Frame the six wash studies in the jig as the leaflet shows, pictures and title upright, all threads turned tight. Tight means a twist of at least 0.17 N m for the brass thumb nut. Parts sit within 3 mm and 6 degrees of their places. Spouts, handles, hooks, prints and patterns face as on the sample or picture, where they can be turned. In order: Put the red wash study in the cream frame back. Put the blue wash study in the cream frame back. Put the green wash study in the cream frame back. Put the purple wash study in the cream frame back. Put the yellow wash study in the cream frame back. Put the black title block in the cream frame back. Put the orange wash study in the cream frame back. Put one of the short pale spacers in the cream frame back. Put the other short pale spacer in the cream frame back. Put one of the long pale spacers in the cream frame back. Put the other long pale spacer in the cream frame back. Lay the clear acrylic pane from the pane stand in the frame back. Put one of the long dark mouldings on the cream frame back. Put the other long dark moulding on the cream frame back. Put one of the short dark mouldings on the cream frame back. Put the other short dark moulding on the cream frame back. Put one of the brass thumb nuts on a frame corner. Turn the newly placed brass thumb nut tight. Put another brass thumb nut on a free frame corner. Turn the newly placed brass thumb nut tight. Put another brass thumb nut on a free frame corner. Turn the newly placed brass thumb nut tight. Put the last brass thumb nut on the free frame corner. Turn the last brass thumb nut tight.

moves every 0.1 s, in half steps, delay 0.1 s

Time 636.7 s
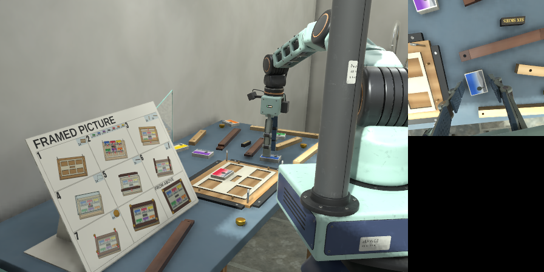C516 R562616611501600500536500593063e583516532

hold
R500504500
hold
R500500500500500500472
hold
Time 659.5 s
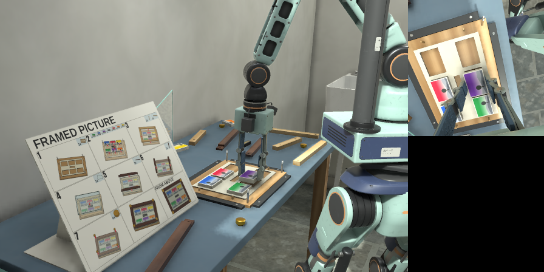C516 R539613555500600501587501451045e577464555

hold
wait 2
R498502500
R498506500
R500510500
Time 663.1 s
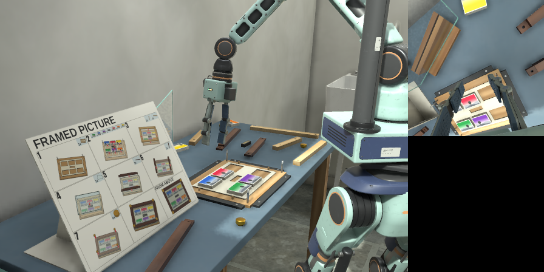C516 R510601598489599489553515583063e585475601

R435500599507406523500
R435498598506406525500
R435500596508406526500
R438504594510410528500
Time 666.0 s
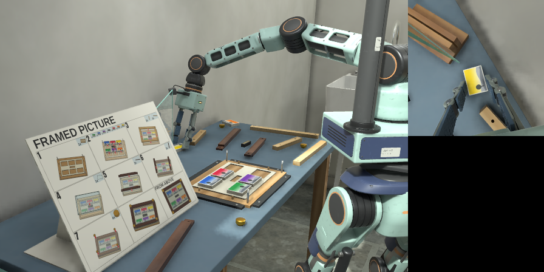C516 R485619636479595478427499569046e578522624

hold
hold
hold
R500484500
R502464498500504500500
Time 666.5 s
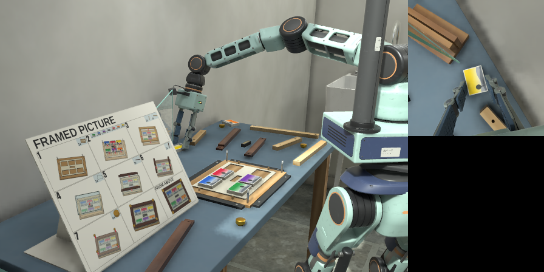C516 R485618636479595478427500569046e579521625

R511434494500518500500e529442508
R522416485498534500500
R538422473498558500500
R552448461498578498500
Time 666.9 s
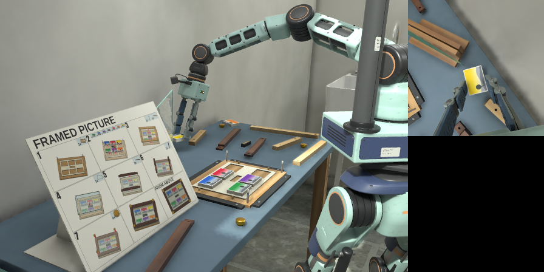C516 R488604634474595483442499582046e588502625

R564476451498590498500
R567494441497596495500
R566506437497596495500
R562506438497596495500
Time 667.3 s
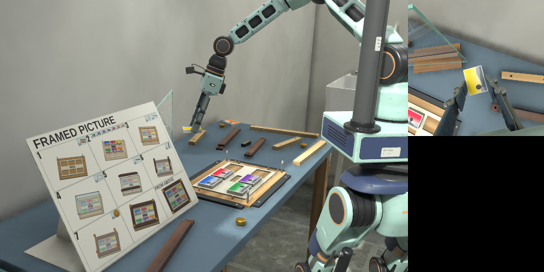C516 R502599623469595503507499600046e590475605

R555504439498592498500
R551502441500588498500
R547502440501588496500
R544502438501588496500
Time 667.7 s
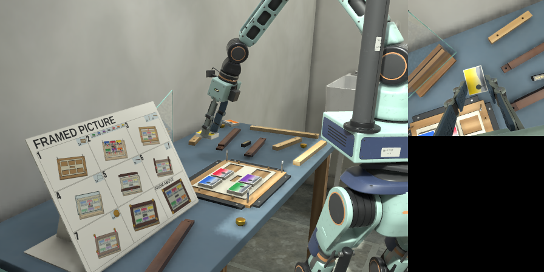C516 R513599610477595521569501573046e581464574

R540502433501590496500e475500399
R539502425501596496500
R535510424500596498500
R532522424500596498500
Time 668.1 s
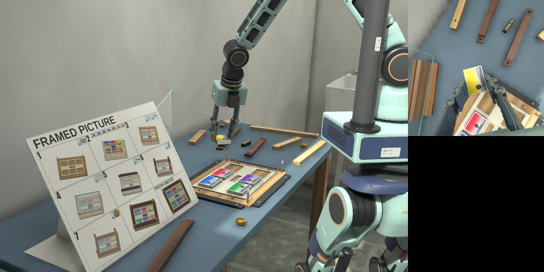C516 R521599595496595531599500513046e576465554

R524538433500586498500
R516556446500568498500
R511558465500544500500
R504542484500522500500
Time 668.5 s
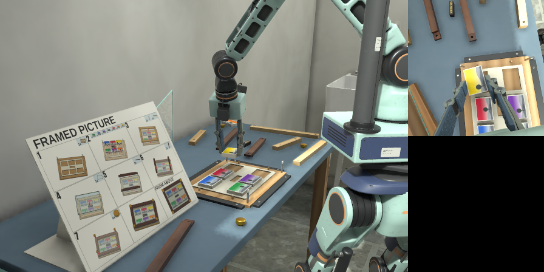C516 R526608581514595529590500456046e567474545

R501522496
R500508498
hold
hold
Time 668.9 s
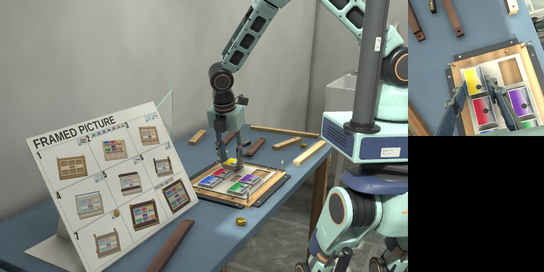C516 R526612580516595528587500451046e565476545

hold
R500502500
R500504498502500500500
R498508498
R500508498
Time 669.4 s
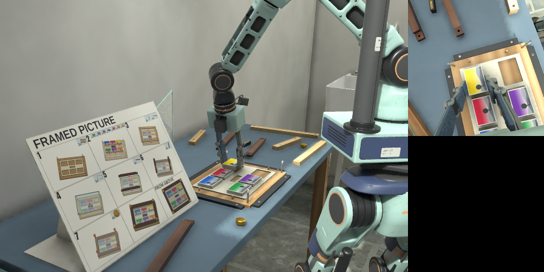C516 R526613580515595529587501451046e565477544

R500508500
R500508500
R500506500
hold
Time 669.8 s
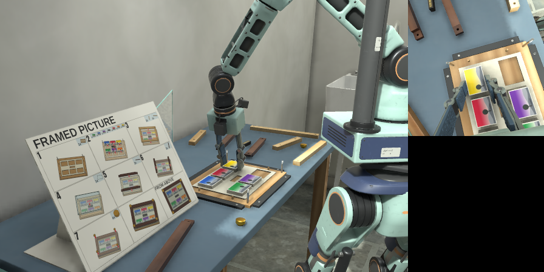C516 R526615580515595529587501451046e564478544

hold
R500502500500500500510
R500502500500500500508
hold
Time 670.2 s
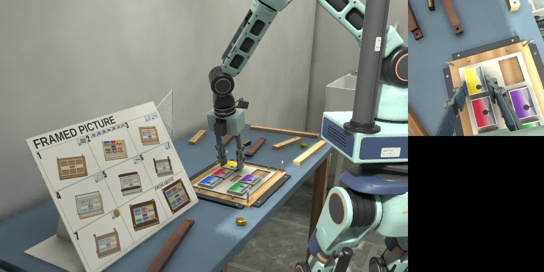C516 R526615580515595529587501451052e564478544

hold
hold
hold
R500488500
R501472504500498500500
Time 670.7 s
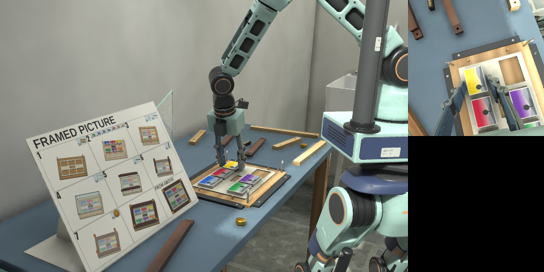C516 R526614580515595529587501451054e564477544

R503448519496490497500
R509436536493478495515
R513446563487460494500
R520464586481446493500
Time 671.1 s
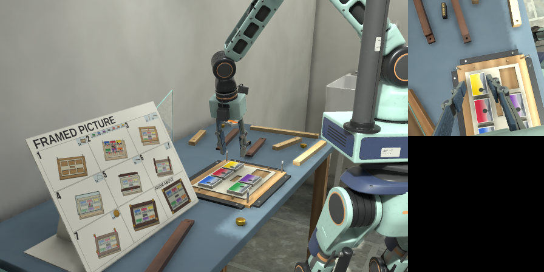C516 R528602587513596526594496467059e572468552

R525484603479440493500
R528494613481436495500
R529500616481432495500
R529500618480432497500
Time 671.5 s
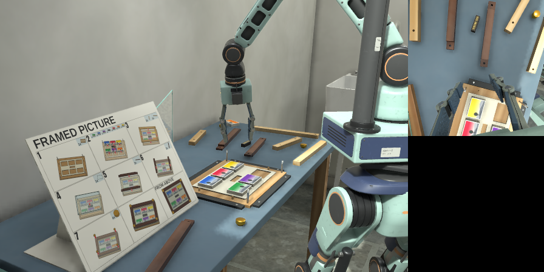C516 R534600611508598516598489515069e580465575

R529500620482430499500
R529500620484430502500
R528504613485432504500
R525512603487438504500
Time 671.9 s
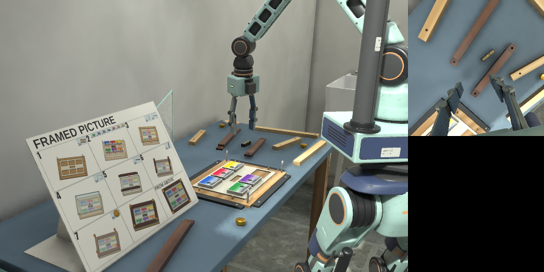C516 R541601636503600506577494563069e590469598

R520526582489448504500
R516538559493460505500
R509536534497476504500
R504524515
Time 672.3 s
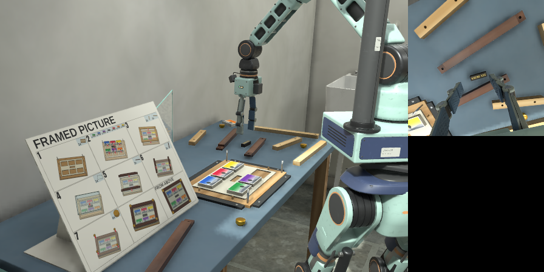C516 R545608650500600500555500584069e595477612

R500510502500498500500
hold
R500500500
hold
R500502500
R502508498
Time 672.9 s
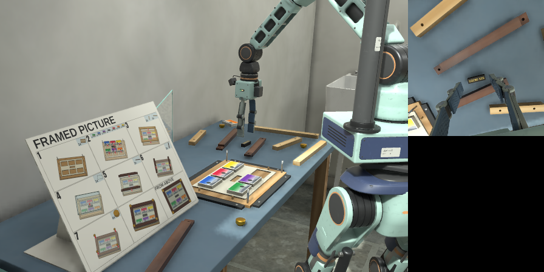C516 R545609650500600500554500584069e595478613

R507516497
R504530499
R502538500
R500532500
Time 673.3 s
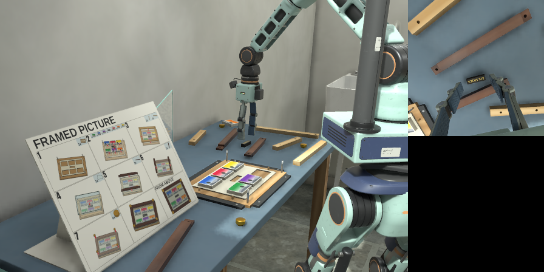C516 R545614650500600499554500584069e594481615

R500522498
R500510500
hold
hold
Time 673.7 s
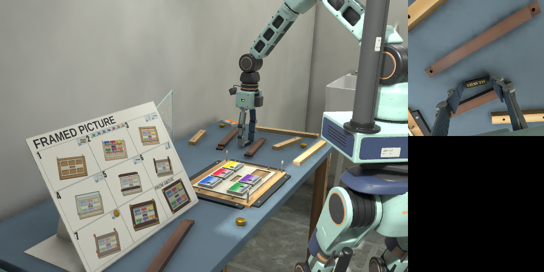C516 R545618650500600500554500584069e593483615

R500500500500500500472
hold
hold
hold
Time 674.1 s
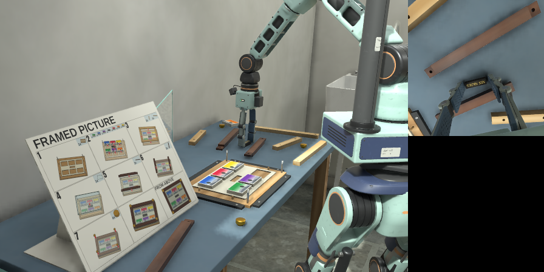C516 R545618650500600500554500584052e593483615

hold
hold
hold
hold
R500486500
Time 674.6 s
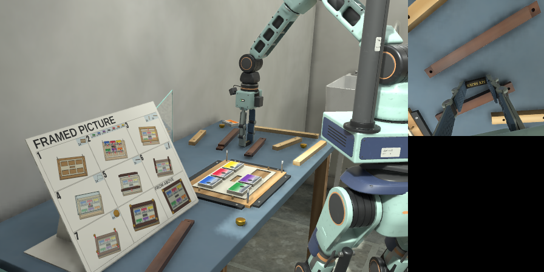C516 R545618650500600500554500584051e593483615

R498468498500498500500
R496444485502484500500
R495434469500466500500
R492448448500442500500
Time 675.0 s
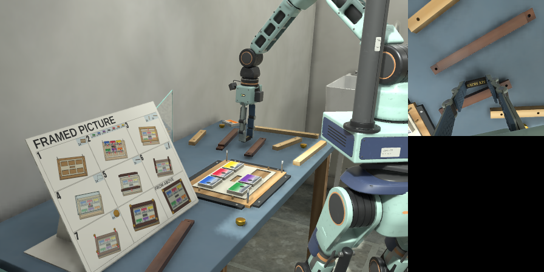C516 R545609648500600500546500589051e596476611

R488472430500422500500
R484490415500410500500
R484498407500408500500
R484500405498406500500
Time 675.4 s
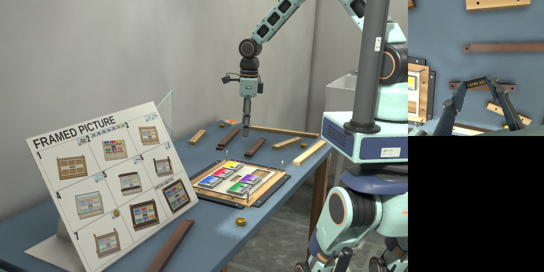C516 R542604632500600500489500599051e598471607

R482498404498404500500
R482498404500404500500
R482500404500406500500
R484500403500404500500
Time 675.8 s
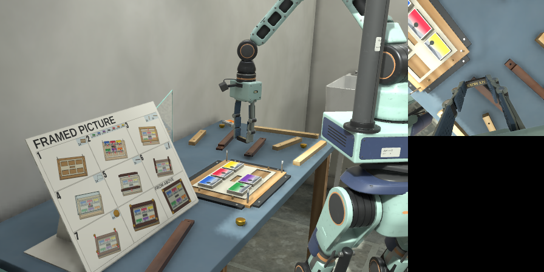C516 R538604611501600500426500567051e596469604

R484500405500406500500
R484500405498406500500
R484500407498406500500
R484500407500404502500
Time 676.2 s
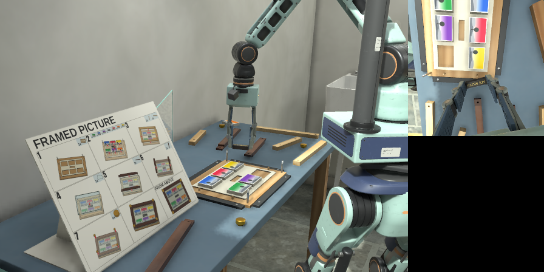C516 R534604590502600501400502501051e592471602

R482500404500404502500
R484504407500406502500
R484510415500412502500
R490526432500428502500
